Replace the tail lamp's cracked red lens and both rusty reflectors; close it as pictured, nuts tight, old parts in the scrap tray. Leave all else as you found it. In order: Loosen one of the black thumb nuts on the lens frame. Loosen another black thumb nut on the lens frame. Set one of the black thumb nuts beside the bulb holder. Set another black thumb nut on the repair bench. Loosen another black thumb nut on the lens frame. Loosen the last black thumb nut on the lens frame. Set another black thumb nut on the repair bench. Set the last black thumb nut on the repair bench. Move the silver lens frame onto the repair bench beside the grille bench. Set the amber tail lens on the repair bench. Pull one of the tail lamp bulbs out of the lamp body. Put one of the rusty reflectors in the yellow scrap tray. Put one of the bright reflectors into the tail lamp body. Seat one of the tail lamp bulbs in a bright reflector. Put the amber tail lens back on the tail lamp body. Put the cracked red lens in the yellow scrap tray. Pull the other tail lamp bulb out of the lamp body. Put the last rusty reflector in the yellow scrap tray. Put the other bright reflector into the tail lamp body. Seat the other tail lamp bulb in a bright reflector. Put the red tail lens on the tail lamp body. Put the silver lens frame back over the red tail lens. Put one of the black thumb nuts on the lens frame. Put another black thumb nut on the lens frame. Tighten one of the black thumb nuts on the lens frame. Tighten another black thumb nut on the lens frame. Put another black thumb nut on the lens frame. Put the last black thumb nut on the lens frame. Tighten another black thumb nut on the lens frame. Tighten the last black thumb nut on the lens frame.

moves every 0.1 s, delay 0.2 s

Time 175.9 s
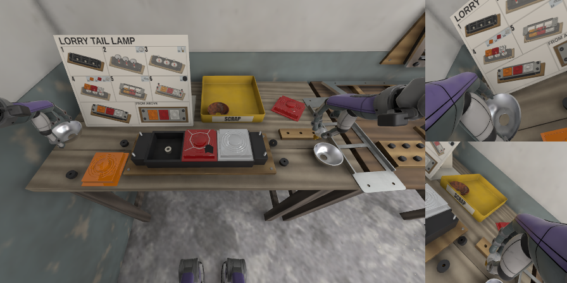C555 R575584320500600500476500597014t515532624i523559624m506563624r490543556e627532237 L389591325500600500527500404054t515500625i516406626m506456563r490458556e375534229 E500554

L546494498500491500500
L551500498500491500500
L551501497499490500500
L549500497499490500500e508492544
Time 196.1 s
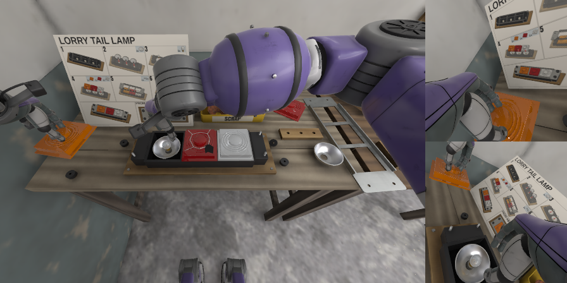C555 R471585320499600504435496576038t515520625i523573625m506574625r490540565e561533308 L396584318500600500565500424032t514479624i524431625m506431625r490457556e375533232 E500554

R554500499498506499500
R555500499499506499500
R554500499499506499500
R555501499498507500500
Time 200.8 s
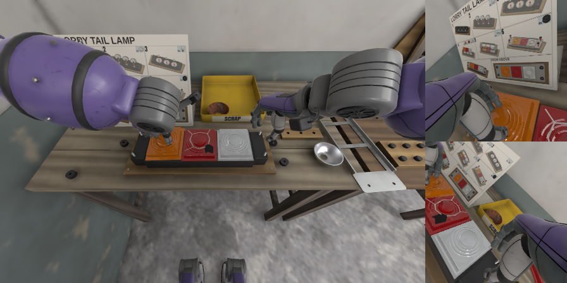C555 R535584319500600500457500590038t515520624i523573625m506574625r490540566e617531270 L463594321504600505576500435032t515479624i524431625m506431625r490457556e410523294 E500554

L499502499499500502500
L501503500497500503500
L501504501497500503500
L501504501498500502500
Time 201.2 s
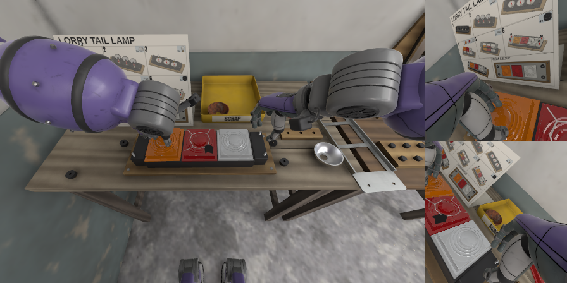C555 R535584319500600500457500590038t515520624i523573625m506574625r490540566e617531270 L462595321504600505576500435032t515479624i524431625m506431625r490457556e410523294 E500554

L502503501498500501500
hold
hold
hold
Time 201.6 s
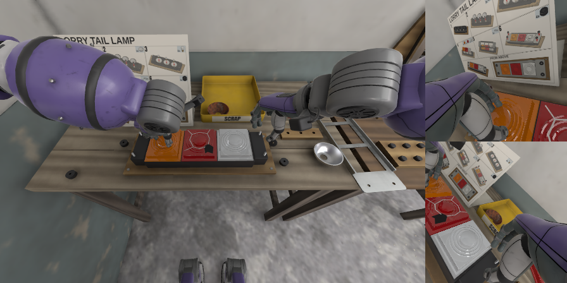C555 R535584319500600500457500590038t515520624i523573625m506574625r490540566e617531270 L463596321500600501576501435032t515479624i524431625m506431625r490457556e412524296 E500554

Rt500494500i500506500m500506500 Lt501490499i499505499m500505499
Rt500491500i500509500m500509500 Lt501500500i500501500m500501500
Lt500501500i500499500m500499500
L501502500t500502500i500498500m500498500
Lt500502500i500497500m500498500
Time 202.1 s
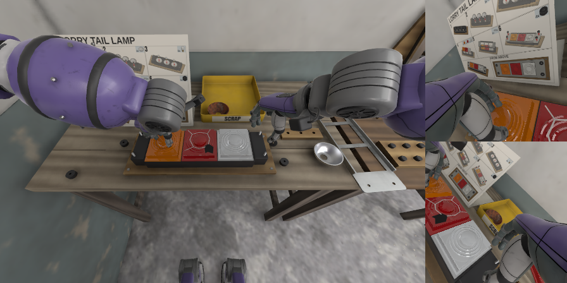C555 R535584319500600500457500590051t515514624i523580625m506580625r490540566e617531270 L463596321500600501576501435034t515480624i524431625m506431625r490457556e412524296 E500554

Lt500503500i500497500m500497500
Lt500509500i500489500m500489500r500501504
Lt500510500i500488500m500488500r500503506
Lt500509500i500488500m500489500r500503507
Lt500506500i500492500m500493500r500501505
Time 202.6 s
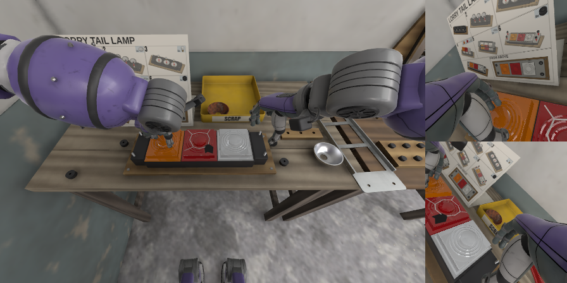C555 R535584319500600500457500590056t515511624i523582625m506582625r490540566e617531270 L463596321500600500576500435046t515485624i524424625m506424625r490458558e412524296 E500554

Lt500500501r500500504
L500501501t500496500i499500500m500499500r500500503
L500500501t500491500i500503500m500502500r500500501
Lt501483499i500508500m500507500r500499498
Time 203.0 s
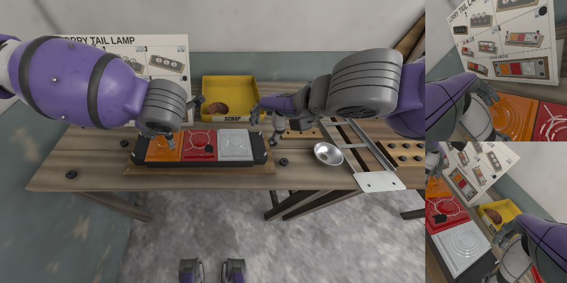C555 R535584319500600500457500590056t515511624i523582625m506582625r490540566e617531270 L463596321500600500576500435061t515492624i524415625m506415625r490460565e412524296 E500554

R493501500 L500499500t501478497i500511500m500510499r500500497
R480502501500499500500 L500497500t501481496i499511499m500510498r500500497
R466504502500497500500 L499488500t499509501i500498500m500498501r500501502
R456505503500497500500 L497475501t499514501i500494500r500500503e498483495
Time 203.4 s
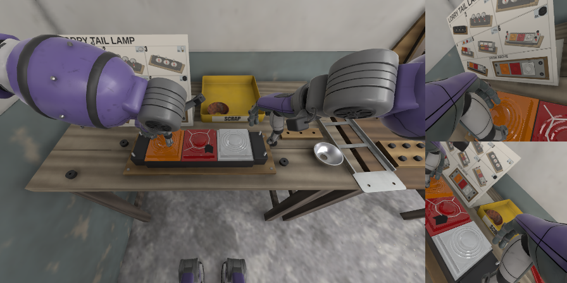C555 R533584319500600500457500590056t515511624i523582625m506582625r490540566e616531271 L463595321500600500576500435037t516476623i523424625m506424624r490460563e412524296 E500554

R451505503500497500500 L487472500500502500500t499517501i501494500m500494501
R450505502500496500500 L469479498500506500500t500506500i500498500m500498500
R450505502500496500500e456502535 L454489497500509500500t501500500
R450504502500497500500e454501531 L448495496500510500500t501497500
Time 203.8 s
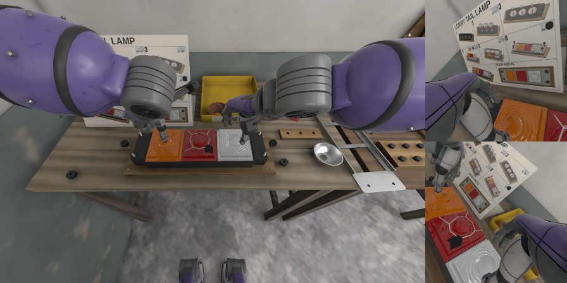C555 R514587321500600500452500588056t515511624i523582625m506582625r490540566e603533287 L459586321500600500574500433054t514489624i524419625m506420625r490460566e409518293 E500554

R456504502501497500500e459502524 L446498496500510500500
R466504501501497500500 L447499497500511500500t500499500
R480503500 L455500496500509500500
R492501500 L464500497500507500500
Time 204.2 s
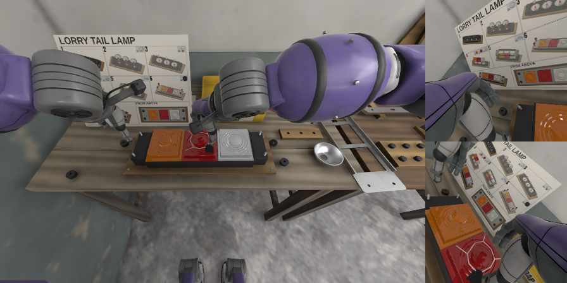C555 R494588321500600500448500585056t515511624i523582625m506582625r490540566e584533300 L436584319500600500563500422052t515487624i523420625m506419625r490460566e388520271 E500554

L477499499500505501500
L489500500
L498500500
hold
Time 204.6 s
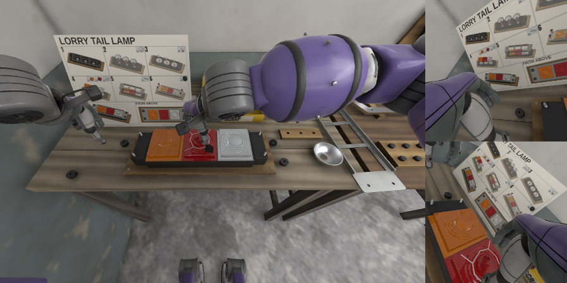C555 R490589322500600500448500585056t515511624i523582625m506582625r490540566e579534303 L423584318500600500555500417052t515487624i523420625m506419625r490460566e378527251 E500554

hold
hold
R500509500
R500517500
R500519500
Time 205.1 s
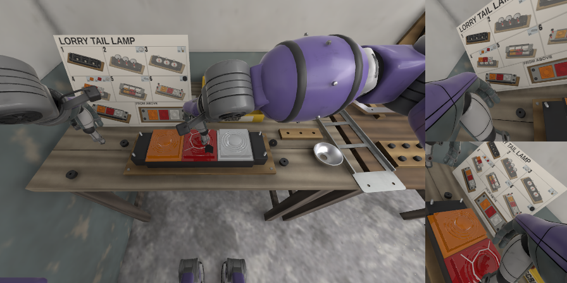C555 R490589322500600500447500585056t515511624i523582625m506582625r490540566e579534303 L423584318500600500555500417052t515487624i523420625m506419625r490460566e378527250 E500554

R500516500
R500509500
hold
hold
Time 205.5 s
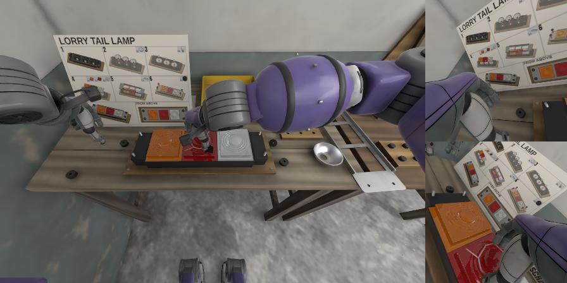C555 R490596322500600500447500585056t515511624i523582625m506582625r490540566e579539303 L423584318500600500555500417052t515487624i523420625m506419625r490460566e378527250 E500554

Rt500507500i500494500m500494500
Rt500512500i500489500m500489500
Rt500513500i500488500m500488500
Rt500512500i500488500m500488500
Rt500511500i500495500m500495500
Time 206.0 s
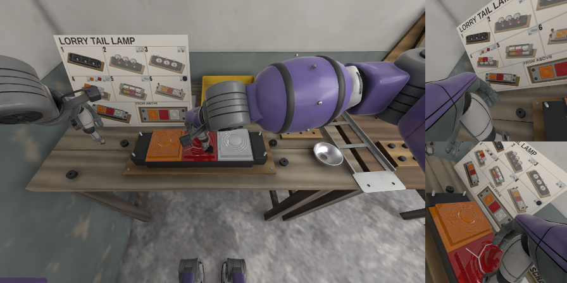C555 R490596322500600500447500585052t515512624i523579625m506580625r490540566e579539303 L423584318500600500555500417052t515487624i523420625m506419625r490460566e378527250 E500554

Rt500501500i500500499m500499500
Rt501508498i499498499m500497498r500500499
Rt502516496i499494498m500493497r500500497
Rt502521494i499491498m500491496
Rt502520495m500491497r500500497
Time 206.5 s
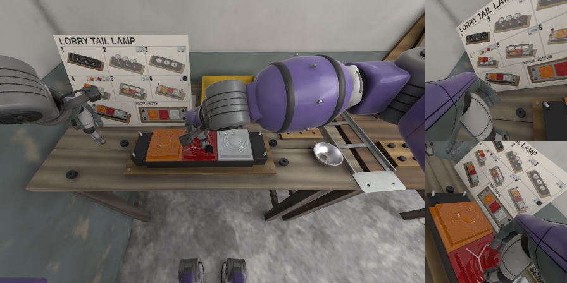C555 R490596322500600500447500585035t515520625i524570625m506570626r490540566e578539303 L423584318500600500555500417052t515487624i523420625m506419625r490460566e378527250 E500554

Rt502520495i499490498m500489497r500500497
hold
Rr500500497
Rt501520495
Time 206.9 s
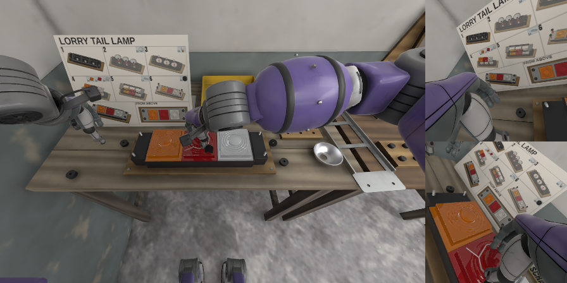C555 R490596321500600500447500585033t515521624i524568625m506570625r490540561e578539303 L423584318500600500555500417052t515487624i523420625m506419625r490460566e378527250 E500554

Rr500501497
hold
hold
Rr500501498
R500499500
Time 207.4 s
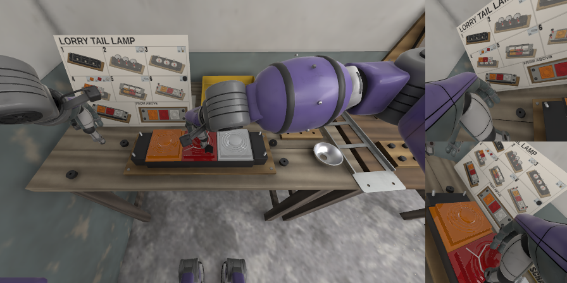C555 R490596322500600500447500585033t515521624i524568625m506569625r490541557e579539303 L423584318500600500555500417052t515487624i523420625m506419625r490460566e378527250 E500554

R500494500
R500484501
R500473501
R501472511
R501481527
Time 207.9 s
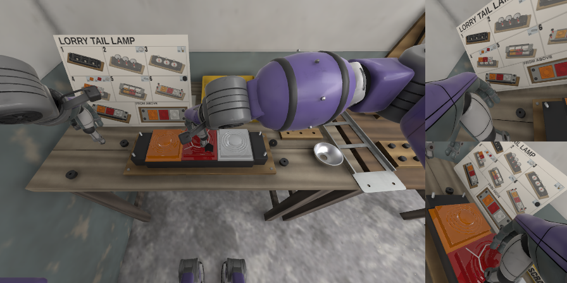C555 R490593321500600500447500585033t515521624i524568625m506570625r490542556e579537302 L423584318500600500555500417052t515487624i523420625m506419625r490460566e378527250 E500554

R501490536
R501497531
R501499520
hold
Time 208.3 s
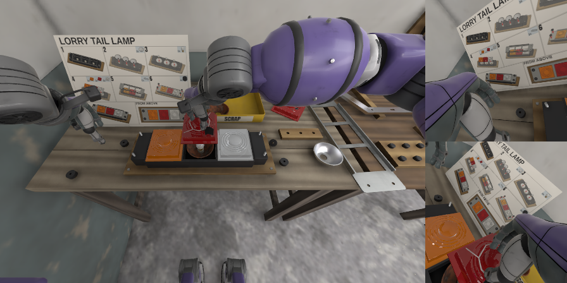C555 R490585331500600500448500585033t515521624i524568625m507570625r490542556e579532303 L423584318500600500555500417052t515487624i523420625m506419625r490460566e378527250 E500554

R500500502
R500500500
hold
R506500505 L507501500500503500500t500495500i500505500m500505500
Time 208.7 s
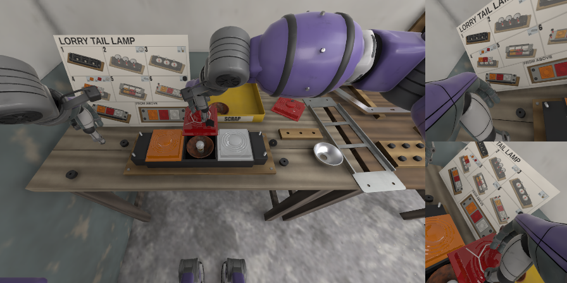C555 R491584337500600500447500585033t515521624i524568625m507570625r490542556e578532303 L423584318500600500555500417052t515487624i523420625m506419625r490460566e378527250 E500554

R517500514 L520502501500508500500
R528500523 L535502502500514500500m500505500e507490522
R536500530 L546503502500518500500t500496500i500504500m500505500e512488529
R540500534 L551503502500520500500t500496500i500504500m500504500e514489534
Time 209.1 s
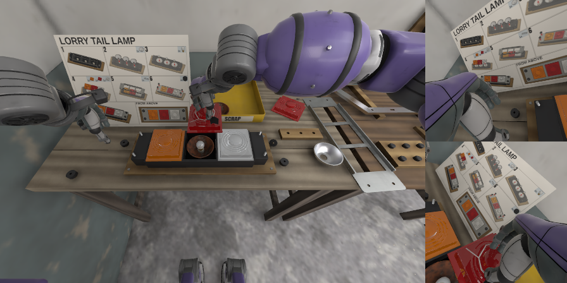C555 R495584341500600500447500585033t515521624i524568625m507570625r490542556e581532302 L428585319500600500548500412044t515483624i523424625m506424625r490460566e378526253 E500554

R540500534 L551504502500521499500i500504500m500503500e518491534
R540498534 L552504502500522499500i500501500m500501500e521491535
R541500534 L552504501500521499500t500492499i500503500m500504499r500500499e523492535
R541501535 L552503502500521499500t500499500i501500500m500501500r500500501
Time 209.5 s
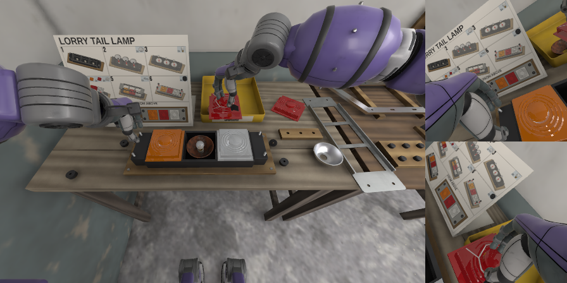C555 R510584353500600500447500585033t515521624i524568625m507570625r490542556e590532297 L447586320500600500524500403036t515480624i523428625m506428625r490460566e385521267 E500554

R540502534 L551503502500521500500t500492498i500504499m500504499r500500499
R533509528501500500500 L551504502500521500500t500503501i500499501m500498501r500500501
R522522518 L550504502500521499500i500499501e530496527
R512532510 L543506502500518499500
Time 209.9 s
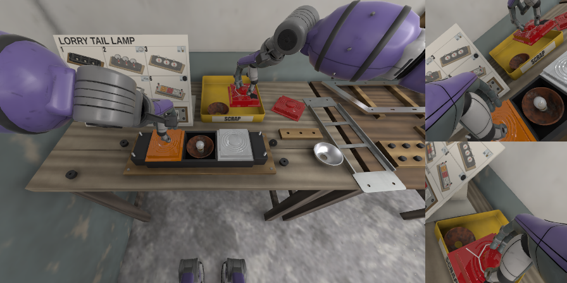C555 R528585368500600500447500585033t515521624i524568625m507570625r490542556e593533295 L470587321499600500492500400029t515475624i524430625m506430625r490460566e396519282 E500554

R504534504 L530509501500512499500
R500533500 L516509501500507499500
R499529499 L506504500
R499522499
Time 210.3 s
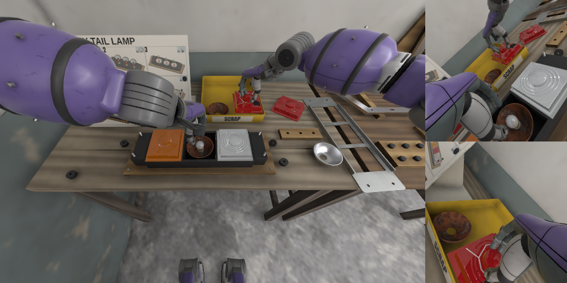C555 R534599374500600500447500585033t515521624i524568625m507570625r490542556e592539295 L489591321500600500465500406034t515478625i524429626m506429625r490460566e408519292 E500554

R500513500
R500506500
R500504500
R500502500
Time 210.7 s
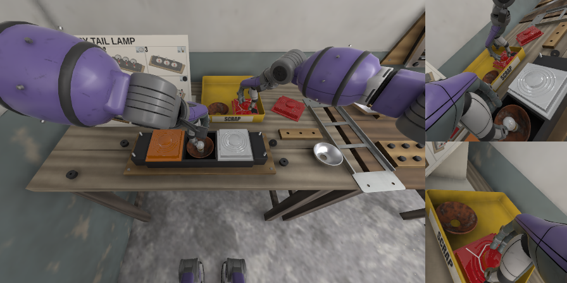C555 R534607374500600501447500585033t515521624i524568625m507570625r490542556e591544295 L490591321500600500464500407034t515478625i524429626m506429625r490460566e409520293 E500554

hold
hold
Rt501510498i499495499m500495498 L500508501
Rt501500500i500499500m500499500 L500516501
R500499500t500499500i500501500m500501500 L500519500
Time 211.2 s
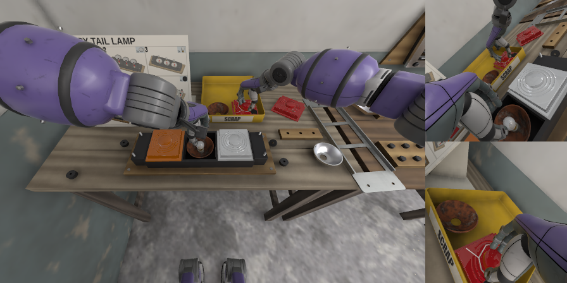C555 R534608374500600501447500585033t515521624i524568625m507570625r490542556e591544295 L490591321500600500464500407034t515478625i524429626m506429625r490460566e409520293 E500554

Rt500499500i500502500m500502500 L500518499e503510503
R500499500t500499500i500503500m500503500 L500516499e504508503
R500498500t500498500i500503500m500503500 L500514500
R500497500t500493500i500509500m500509500r500499504 L500508500
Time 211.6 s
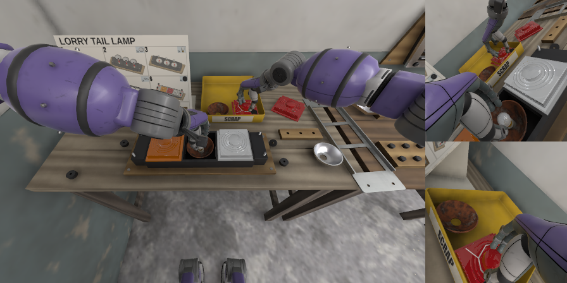C555 R534608374500600501447500585036t515519624i524569625m507571626r490542556e591544295 L490598322500600500464500407034t515478625i524429626m506429625r490460566e410525294 E500554

R500493500t500494500r500498506 L500503500
R500484500t500497500i500507500m500505500r500498506e502489500
R500472500r500499506
R500460500
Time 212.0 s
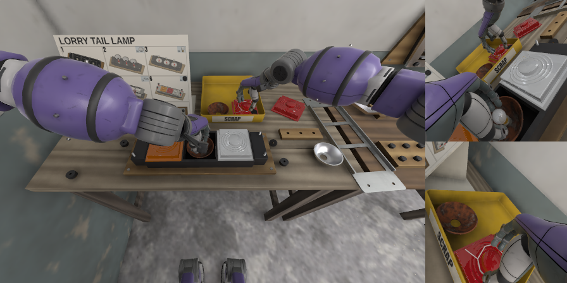C555 R534606374500600501447499585050t515514624i524578625m507579626r490541559e592543295 L490602321500600500464500407034t515478625i524429626m506429625r490460566e410527295 E500554

R501456496499501500500r500500503
R507463483500503500500
R514478468500505500500
R519490459499507500500
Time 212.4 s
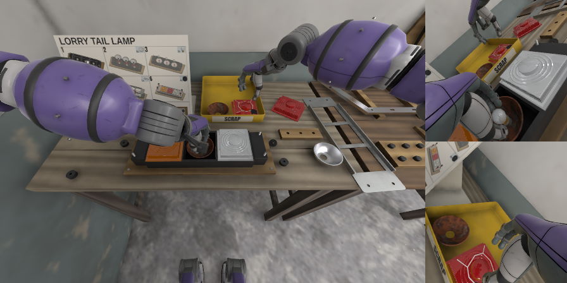C555 R534593373500600501448499585052t515513624i524580625m507580626r490540565e594536294 L490603322500600500464500407034t515478625i524429626m506429625r490460566e410527295 E500554

R520497455499508500500
R520500453499508500500
R520500452499508500500
R520501454499507500500
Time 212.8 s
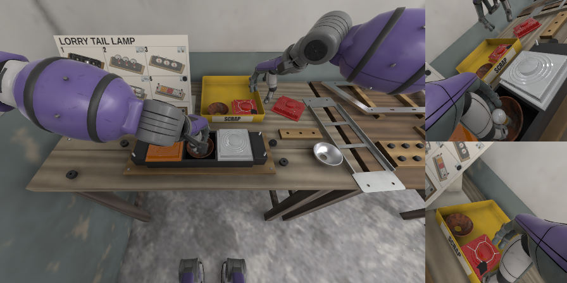C555 R541584357500600501456499590052t515513624i524580625m507580626r490540566e607533284 L490603322500600500464500407034t515478625i524429626m506429625r490460566e410527295 E500554

R520501454499507500500e523497462
R520501454499508500500
R519500455499508500500
R515501464499506500500
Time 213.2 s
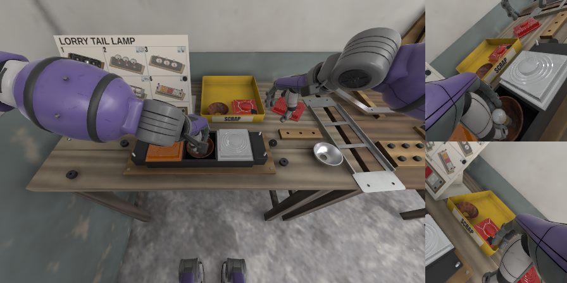C555 R549584339500600501466499594052t515513624i524580625m507580626r490540566e618532267 L490603322500600500464500407034t515478625i524429626m506429625r490460566e410527295 E500554

R511501473499504500500
R506501486499502500500
hold
R500500500
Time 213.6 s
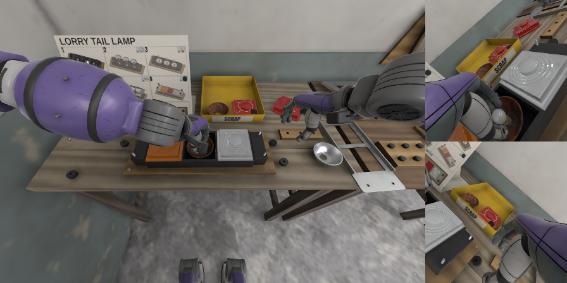C555 R557584321500600501476499597052t515513624i524580625m507580626r490540566e624532253 L490603322500600500464500407034t515478625i524429626m506429625r490460566e410527295 E500554

hold
Lt500495500i500505500m500503500
Lt500490500i500510500m500509500
Lt500493500i500507500m500507500
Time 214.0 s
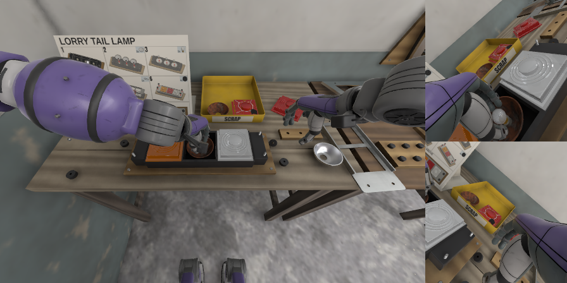C555 R558584320500600500477500597052t515513624i524580625m507580626r490540566e625532251 L490603322500600500464500407034t515478625i524429626m506429625r490460566e410527295 E500554

Lt500489497i499506498m500505498r500500499
Lt501480493i498510496m500508496r500500497
Lt503471488i498515494m499513494
Lr500500497
